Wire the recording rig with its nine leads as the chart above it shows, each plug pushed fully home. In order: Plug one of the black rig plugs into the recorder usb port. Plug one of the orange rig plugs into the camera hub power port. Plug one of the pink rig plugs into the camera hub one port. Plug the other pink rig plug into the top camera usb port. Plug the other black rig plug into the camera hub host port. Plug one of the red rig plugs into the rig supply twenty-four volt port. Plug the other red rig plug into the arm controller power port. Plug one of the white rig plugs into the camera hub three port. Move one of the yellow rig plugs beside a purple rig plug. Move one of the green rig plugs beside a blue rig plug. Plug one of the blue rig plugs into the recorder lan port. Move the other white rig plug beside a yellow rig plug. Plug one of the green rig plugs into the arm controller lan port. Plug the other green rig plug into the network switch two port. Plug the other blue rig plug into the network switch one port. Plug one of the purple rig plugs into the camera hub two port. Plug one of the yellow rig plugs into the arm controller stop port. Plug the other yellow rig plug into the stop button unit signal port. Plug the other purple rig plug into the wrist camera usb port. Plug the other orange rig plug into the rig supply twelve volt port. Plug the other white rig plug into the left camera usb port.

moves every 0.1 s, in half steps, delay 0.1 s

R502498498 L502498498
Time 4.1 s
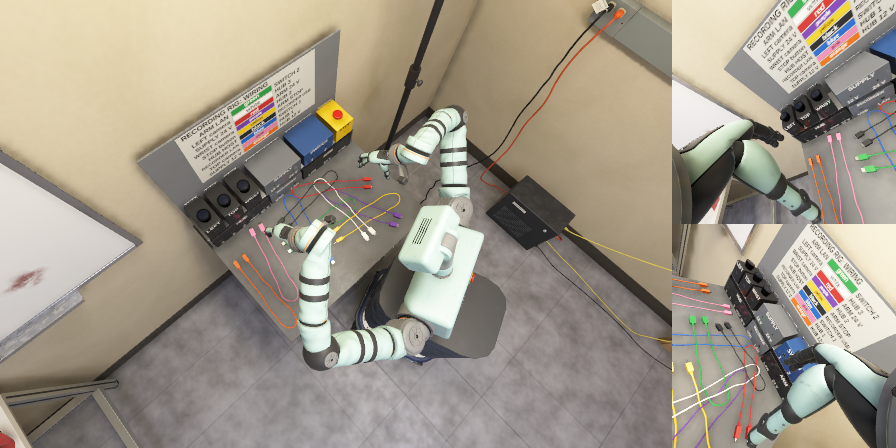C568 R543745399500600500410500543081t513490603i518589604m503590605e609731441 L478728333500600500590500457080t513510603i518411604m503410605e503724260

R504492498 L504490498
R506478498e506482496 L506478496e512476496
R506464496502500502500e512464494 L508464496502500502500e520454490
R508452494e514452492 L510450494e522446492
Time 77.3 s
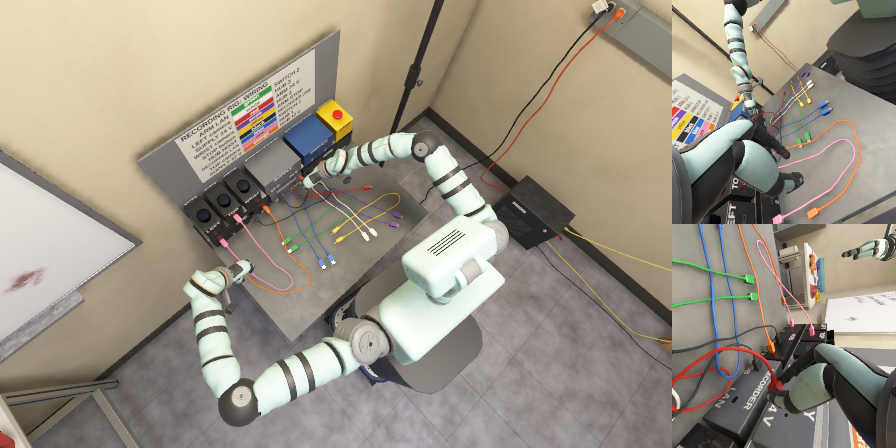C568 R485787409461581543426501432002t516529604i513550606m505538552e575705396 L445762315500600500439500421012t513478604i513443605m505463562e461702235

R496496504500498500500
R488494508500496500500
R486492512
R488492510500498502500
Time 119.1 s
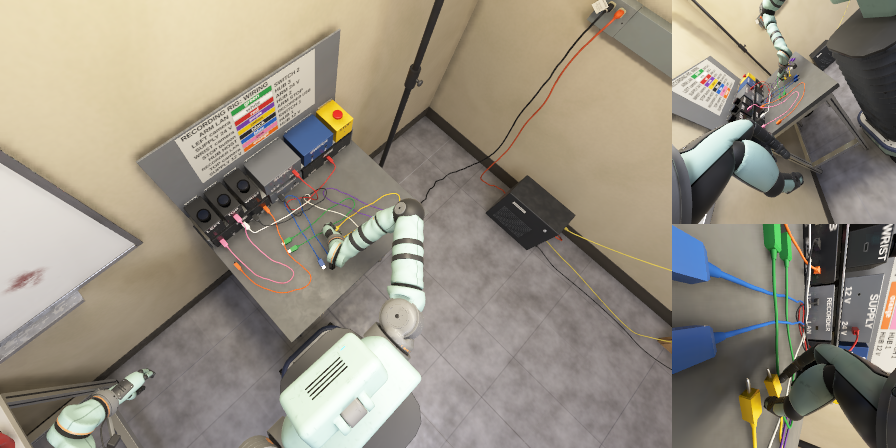C568 R516817372543578545427500569013t513521604i513557605m505536562e565730355 L385762241500600500447500415012t513478604i513443605m505463562e408701163

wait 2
Rt500502500i500497500
Rt500505500i500495500
Ri500494500
Rt500504500i501494500
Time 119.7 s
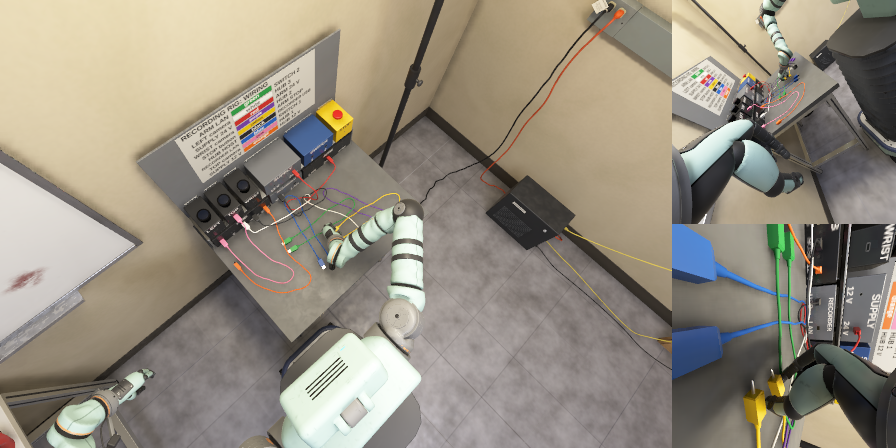C568 R516818372543578545427500569010t513523604i513555606m505536562e565730355 L385762241500600500447500415012t513478604i513443605m505463562e408701163

Rt500504500i501494500
Rt500504500i501494500
Rt500501499i500498499
Rt500507498i501492497m500500499
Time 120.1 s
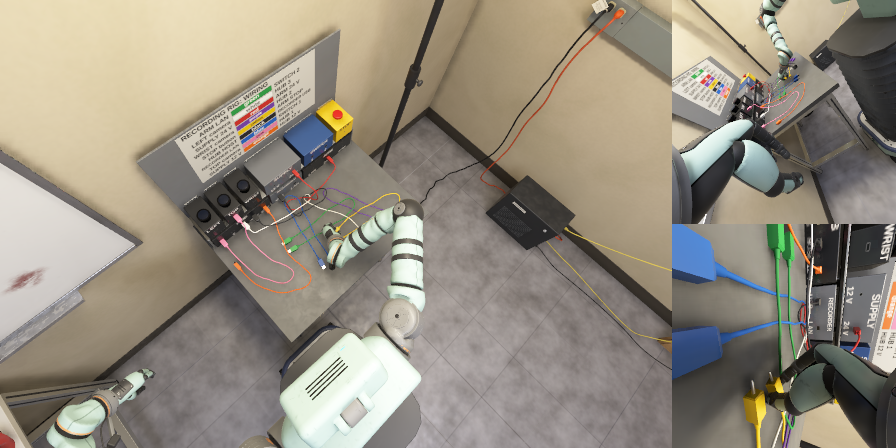C568 R516818372543578545427500569004t513527605i513550606m505536562e565730355 L385762241500600500447500415012t513478604i513443605m505463562e408701163

Rt501514495i502486494m500500497
Rt501518494i503483493
R502496500m500500497
R504486498500498500500t502517494m500500497
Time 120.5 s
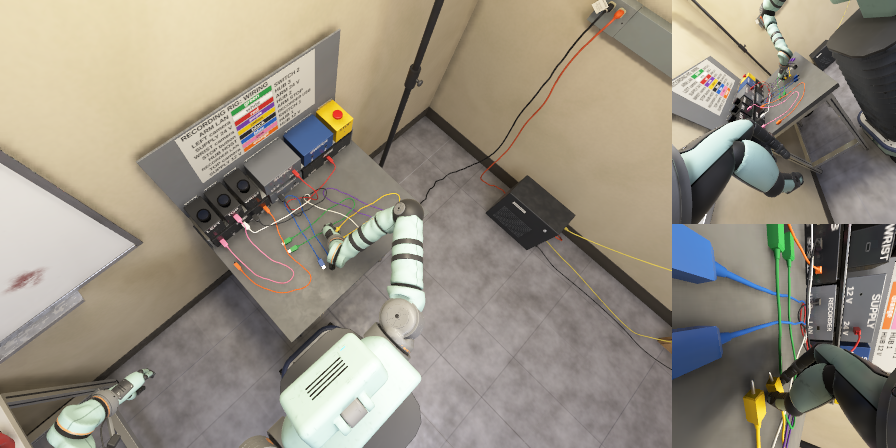C568 R516818372543578545427500569002t513528604i513548605m505536560e565730355 L385762241500600500447500415012t513478604i513443605m505463562e408701163

R510474498500492502500i503483493
R530470496498480502500m500500497
R552472489498466502500e576454481
R572478485496452504500
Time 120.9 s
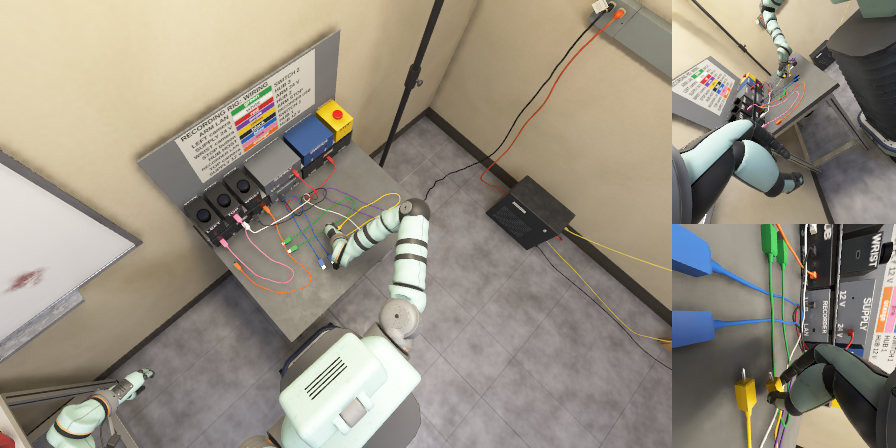C568 R519814372539579548422500563001t513528604i513548605m506537557e571726354 L385762241500600500447500415012t513478604i513443605m505463562e408701163

R584484485494442504500m500500498
R590488485494438502500
R590492487496438502500
R578498493498446502500m500501498
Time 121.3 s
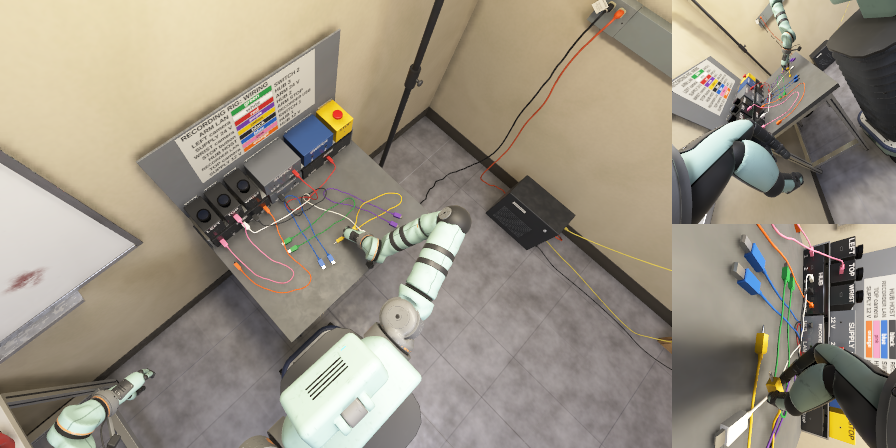C568 R535810369515581556404500527002t513528604i514548605m506537555e596715343 L385762241500600500447500415012t513478604i513443605m505463562e408702163

R566504497498456500500
R560506499498460498500
R562508501500462498500
R564510501500462498500
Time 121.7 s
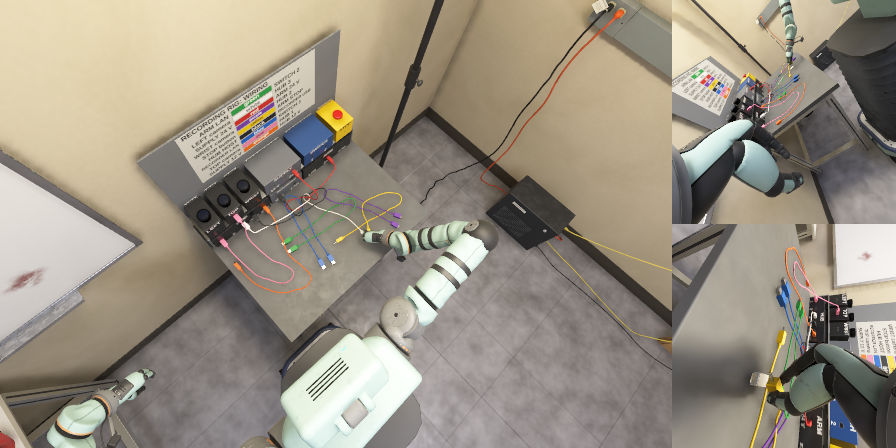C568 R549811368494581558400499491002t513528604i514548605m506538553e608710332 L385762241500600500447500415012t513478604i513443605m505463562e408701163

R560512499498462498500
R546518497498470498500
R532524498498478500500
R516522498
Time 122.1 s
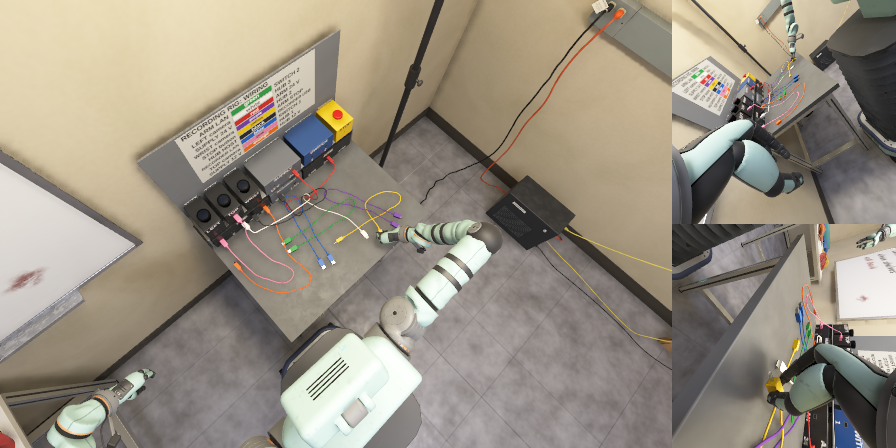C568 R560814368480582554406500465002t513528604i514548605m506538553e609710331 L385762241500600500447500415012t513478604i513443605m505463562e408701163

R504518498
R502508498
hold
R500498498
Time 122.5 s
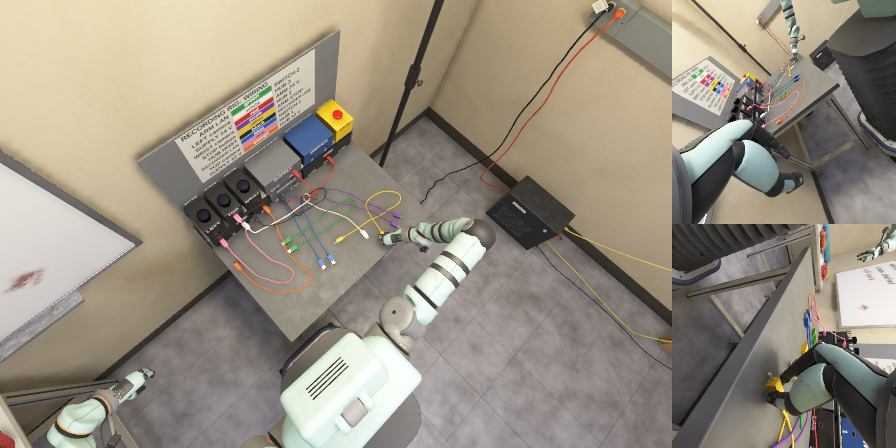C568 R562818368477582553408499461002t513528604i514548605m506538553e607713334 L385762241500600500447500415012t513478604i513443605m505463562e408701163

hold
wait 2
R500500498
hold
hold
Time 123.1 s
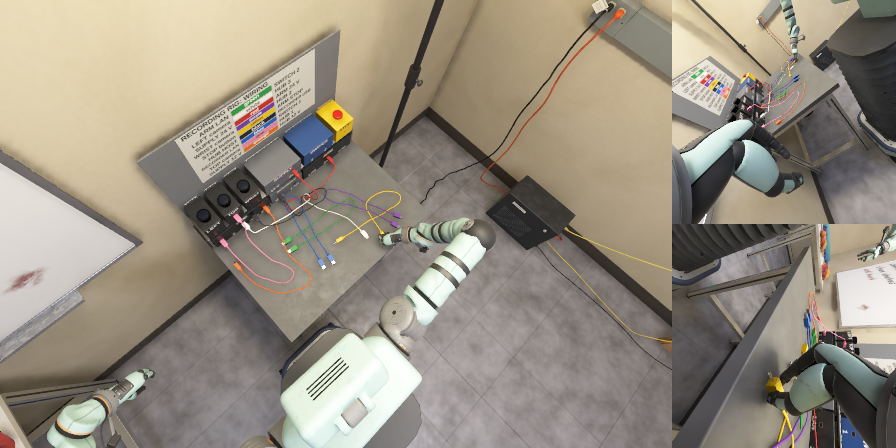C568 R562818368477582553408500461002t513528604i513548605m506538553e607713334 L385762241500600500447500415012t513478604i513443605m505463562e408701163

Rt502513496i502488496
Rt501504499i501496499
Rt500499500i500501500
Rt500499500i500501500
Rt500499500i500502500
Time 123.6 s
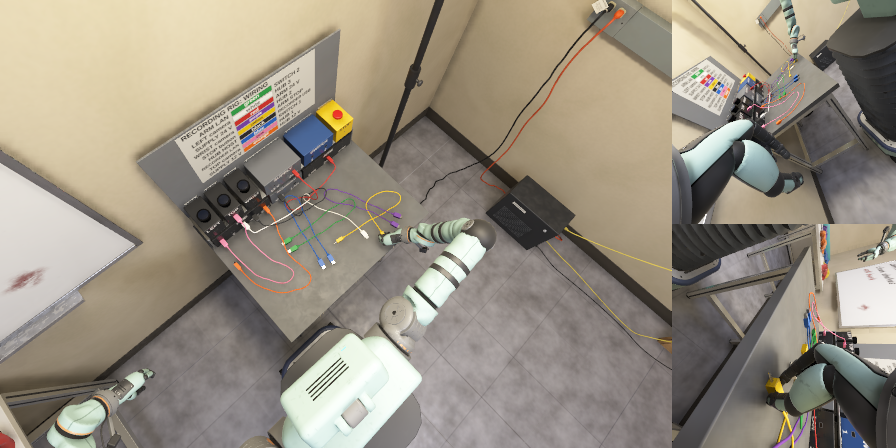C568 R562818368477582553408500461004t513526605i513548605m506538553e607713334 L385762241500600500447500415012t513478604i513443605m505463562e408701163

Rt500498500i499503500
Rt500495500i499508500m500500501
Rt500494500i499510500m500500502
Rt501494500i500510500m500499506
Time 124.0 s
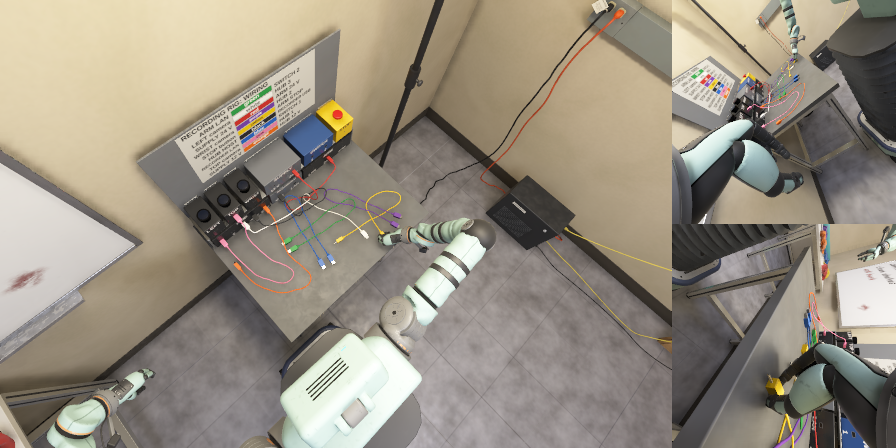C568 R562818368477582553408500461009t512523604i513553605m506538553e607713334 L385762241500600500447500415012t513478604i513443605m505463562e408701163

Ri500507500m500499504
R502496498m500499506
R504488492t501500500i500502500m500500505
R504478486t501506499i501497500
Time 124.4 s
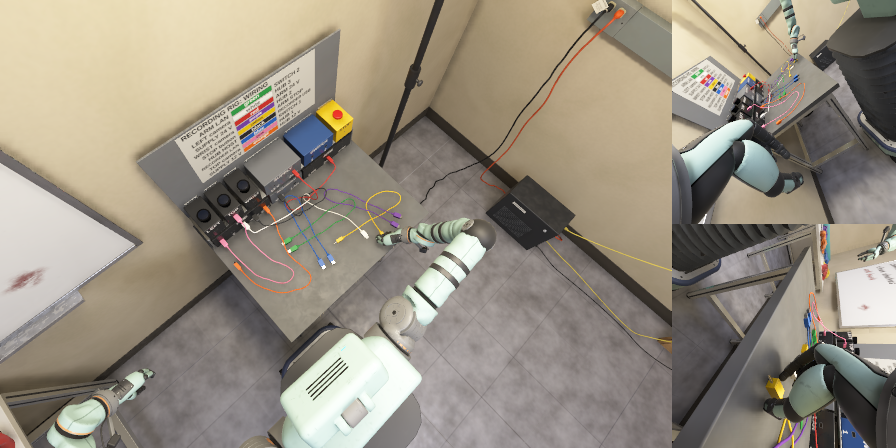C568 R562818368477582553408500461017t513519604i513561605m506536559e607713334 L385762241500600500447500415012t513478604i513443605m505463562e408701163

R498466482498504498500t501513497i501489498m500500499
R484456480496510498500t500501500i500499500m500500501
R460450484492522498500t500499500i500501500
R440450489488530498500t500504499i500496499m499500500
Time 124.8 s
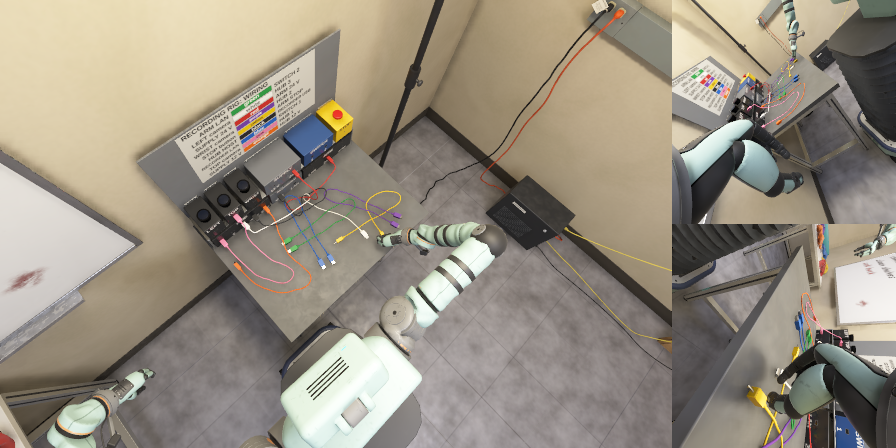C568 R558809364484584552405500470010t513524604i513557605m506536562e611707326 L385762241500600500447500415012t513478604i513443605m505463562e408701163

R446466491490526498500t500499500i500500501m499500500
R460484492492518500500t500505499i500494499m500500499
R470490494494514500500t499495502i499503501m500500501
R470492496494512500500
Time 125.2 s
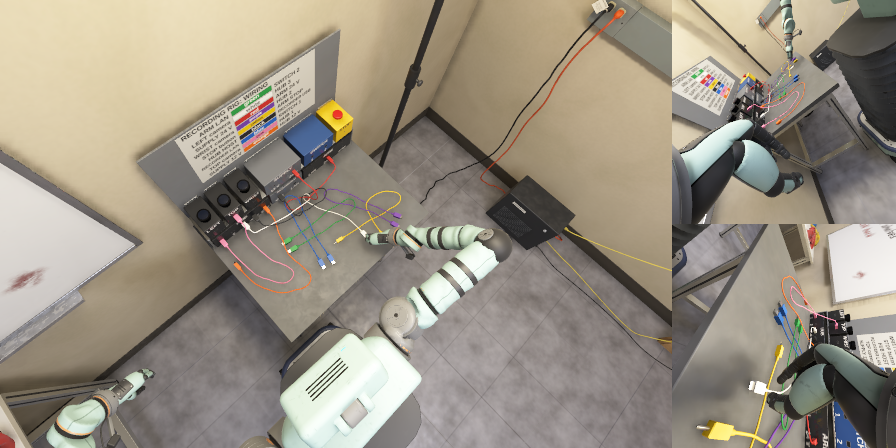C568 R549805363492587548401500484005t513527603i513554604m505536561e612706325 L385762241500600500447500415012t513478604i513443605m505463562e408701163

R468492494494512500500
R468492494494514500500
R458492494494518500500
R446494493492522500500
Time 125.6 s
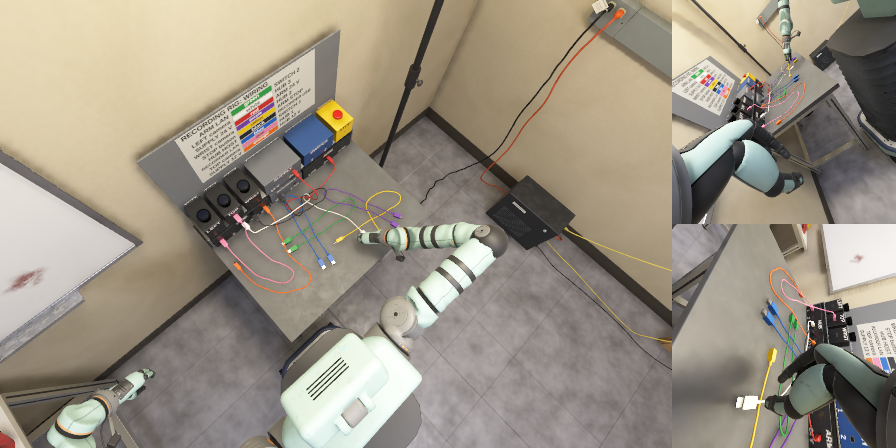C568 R542804362497590544400499495012t512522605i513557605m505536562e610707328 L385762241500600500447500415012t513478604i513443605m505463562e408701163

R442498491488526500500
R430498491486530500500
R414496491484536502500
R404496487482542504500
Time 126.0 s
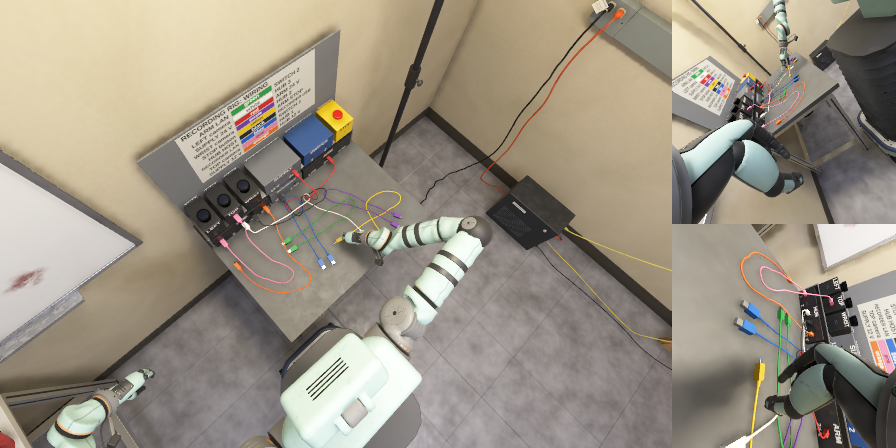C568 R528804360505593535401500516012t512522605i513557605m505536562e604712336 L385762241500600500447500415012t513478604i513443605m505463562e408701163

R400496487482542504500
R400496487484542506500
R400496487484542508500
R404498489486542510500
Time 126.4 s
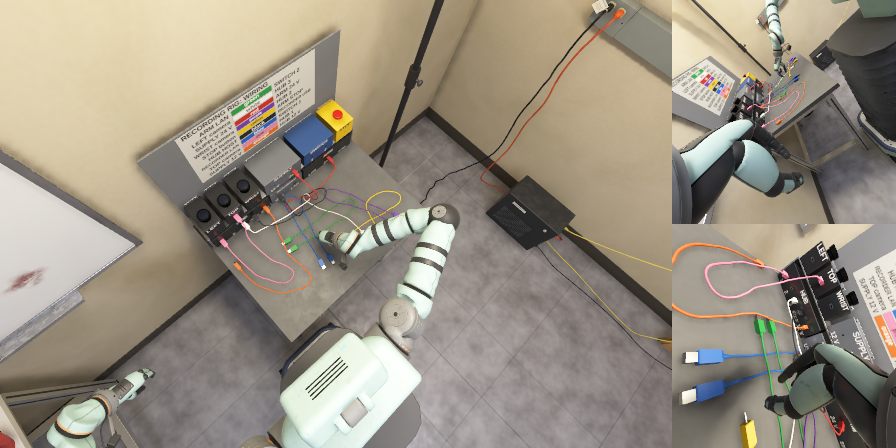C568 R505804357511598519411501546012t512522605i513557605m505536562e587721348 L385762241500600500447500415012t513478604i513443605m505463562e408701163

R408500491486542512500
R418506491488542512500
R430512491488542514500
R444516493490538514500
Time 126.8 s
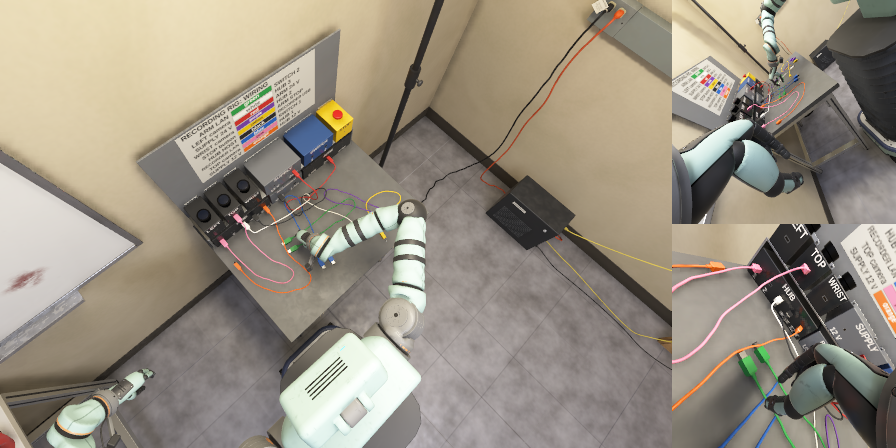C568 R484806354505600504434501575012t512522605i513557605m505536562e564733355 L385762241500600500447500415012t513478604i513443605m505463562e408702163

R460516494494530512500
R476510496496520508500
R492502498
R500498500
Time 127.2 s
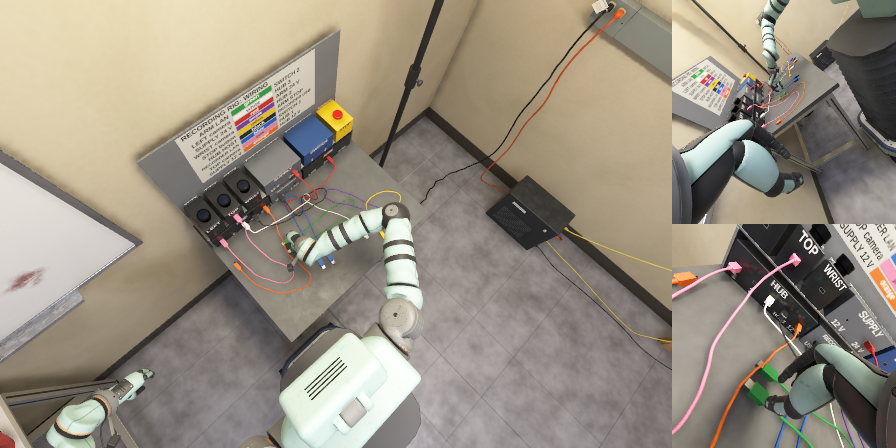C568 R477808353500600499446501584012t512522605i513557605m505536562e557737355 L385762241500600500447500415012t513478604i513443605m505463562e408702163

hold
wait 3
R504498500
hold
hold
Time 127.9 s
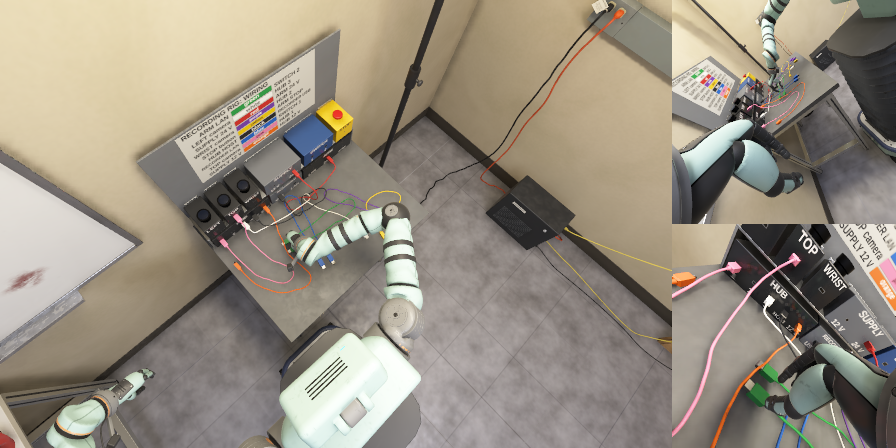C568 R477808354500600500446500584012t512522605i513557605m505536562e557737355 L385762241500600500447500415012t513478604i513443605m505463562e408702163

hold
R504514498
R504530498
R502532498
R502530498
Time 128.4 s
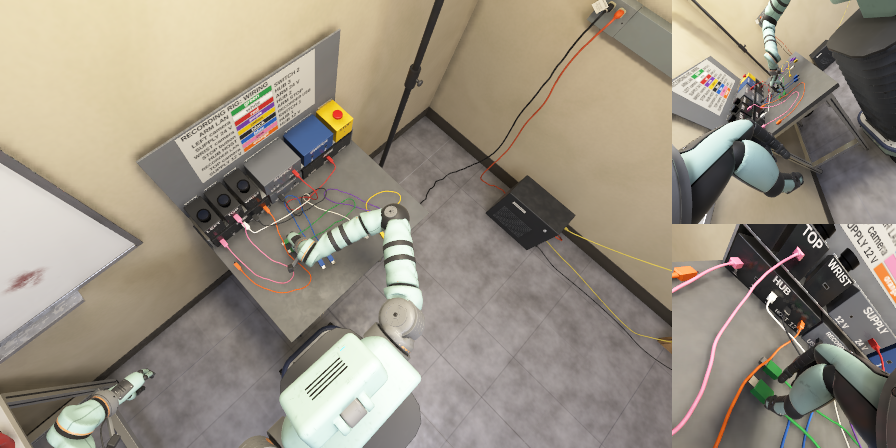C568 R477812353500600500446500584012t512522605i513557605m505536562e557740355 L385762241500600500447500415012t513478604i513443605m505463562e408702163

R502524498
R502514498
R504506500
hold
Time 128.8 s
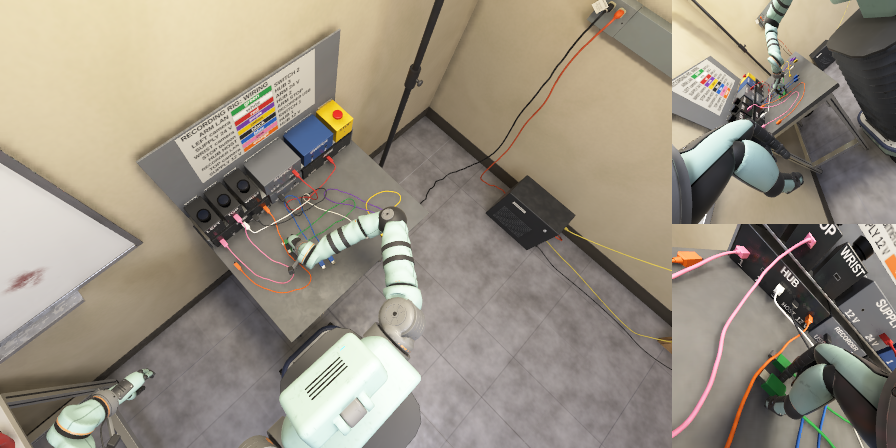C568 R477818353500600500446500584012t512522605i513557605m505536562e556744354 L385762241500600500447500415012t513478604i513443605m505463562e408702163

hold
hold
Rt500507500i500495500
hold
Rt500507500i500495500
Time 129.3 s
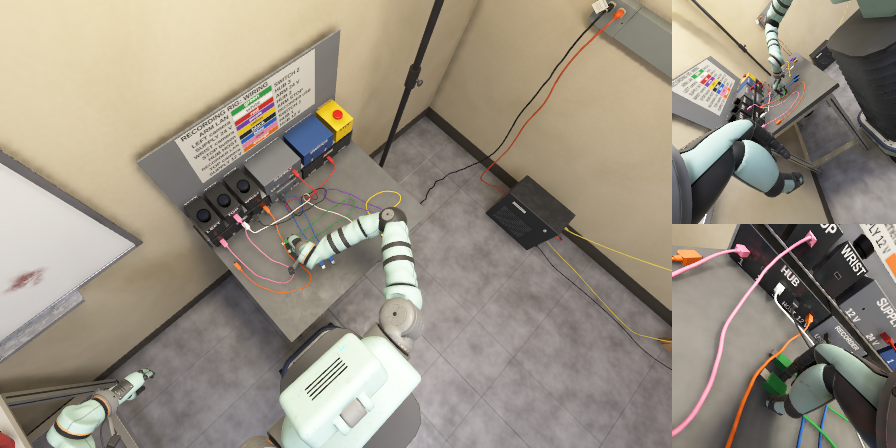C568 R477818353500600500446500584009t512524605i513555605m505536562e556744354 L385762241500600500447500415012t513478604i513443605m505463562e408702163

Rt500507499i500496500
Rt501508497i501493498m500500499
Rt501513495i502487495m500500497
Rt502518493i503482493
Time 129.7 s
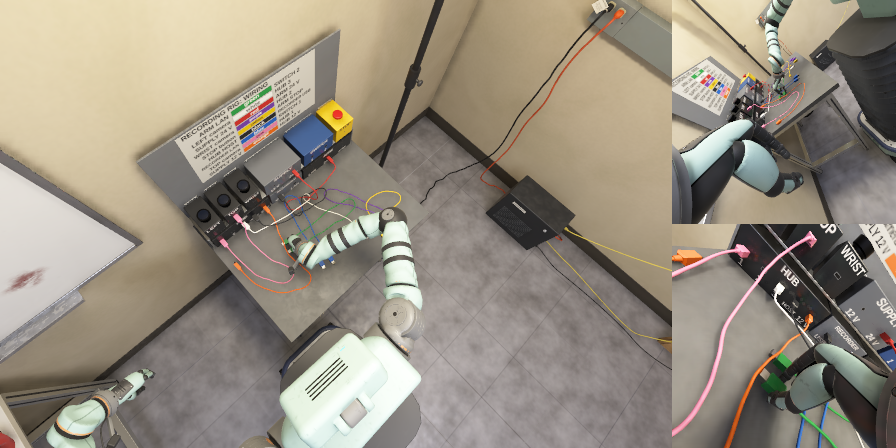C568 R477818353500600500446500584004t513528605i513553606m505536562e556744354 L385762241500600500447500415012t513478604i513443605m505463562e408702163

Rm500500497
R506492500m500500497
R512480502500498500500
R524472500500492500500m500500497
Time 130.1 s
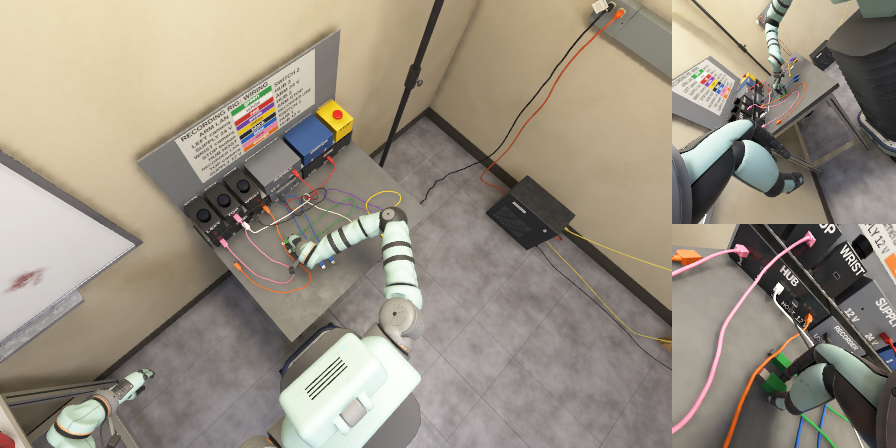C568 R478817353500600500446500584003t513528604i513552605m505537558e556743354 L385762241500600500447500415012t513478604i513443605m505463562e408702163

R542470490500482500500
R560472475500470500500e566458499
R574476463500460500500m500500498
R581482455500452500500
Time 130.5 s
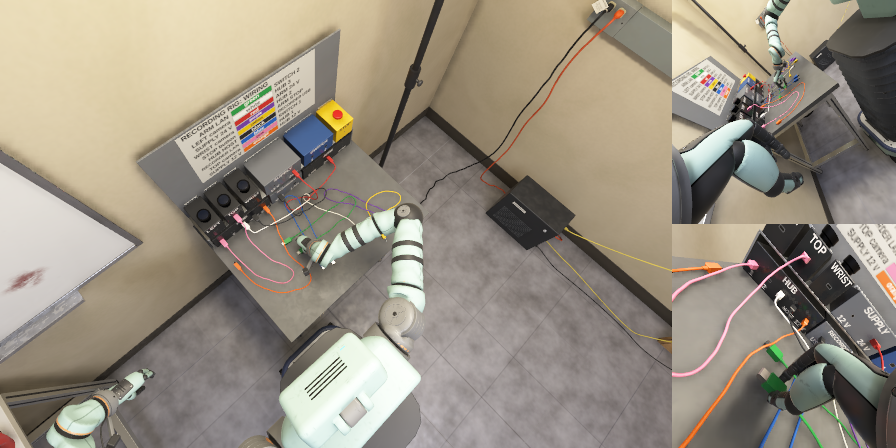C568 R488811350500600500432500574003t513528604i513552605m505537556e566737354 L385762241500600500447500415012t513478604i513443605m505463562e408702163

R583484455498448500500
R586490463498448500500m500501498
R588500473498448500500
R588506483498446500500
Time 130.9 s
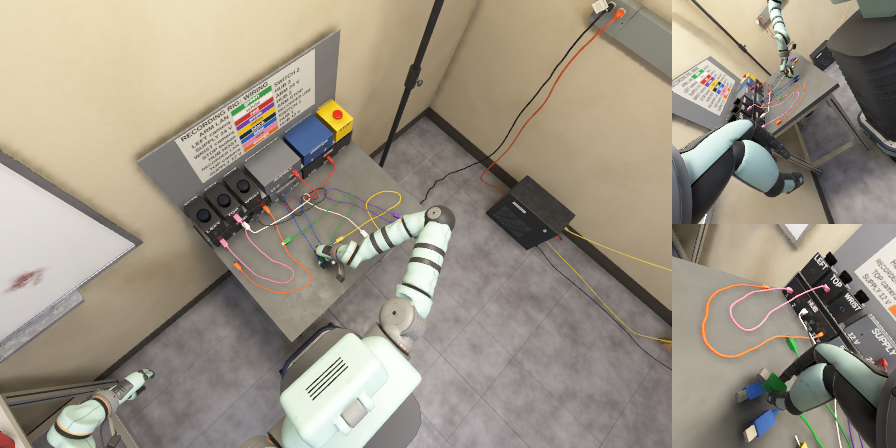C568 R509809341500600501408499538004t513528604i513552605m505537553e591724347 L385762241500600500447500415012t513478604i513443605m505463562e408701163

R590510487498446498500
R578510491498452498500
R556508495498466500500
R540506496500476500500
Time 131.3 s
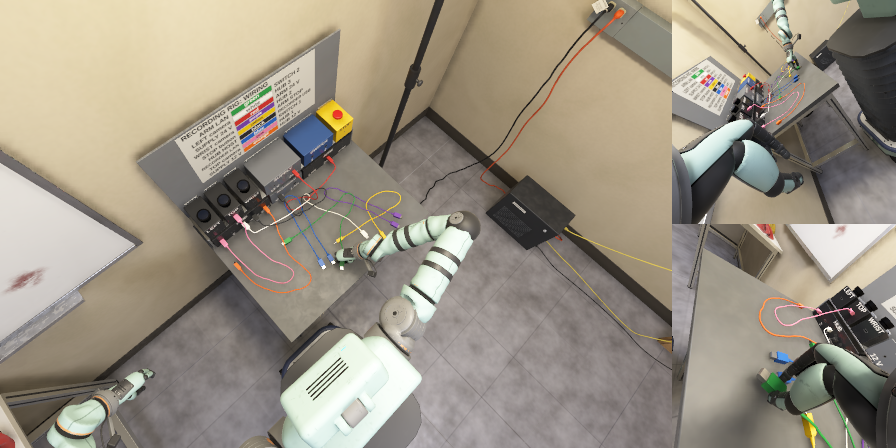C568 R525811339500600500400500505004t513528604i513552605m505538553e599716340 L385762241500600500447500415012t513478604i513443605m505463562e408701163

R534508492498478500500
R532508494498480500500
R528514500502482500500
R526522500502484500500
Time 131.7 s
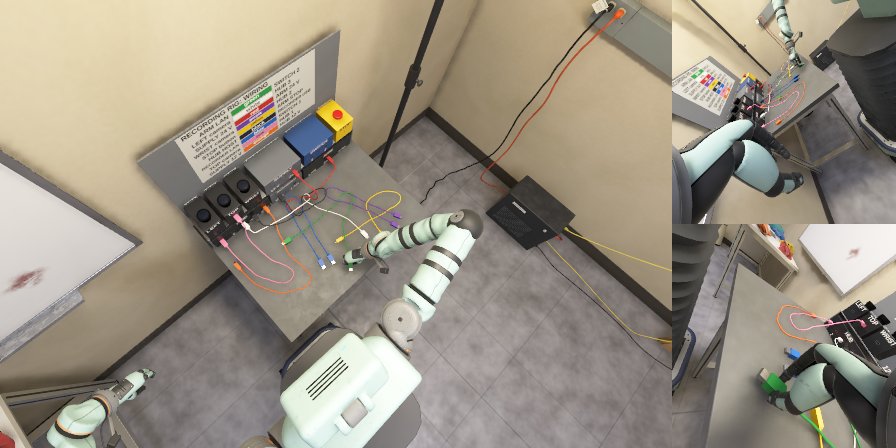C568 R531813338499600500400499492004t513528604i513552605m505538553e598712340 L385762241500600500447500415012t513478604i513443605m505463562e408701163

R518524498e490510510
R508518498498498498500e502520504
R504508498
hold
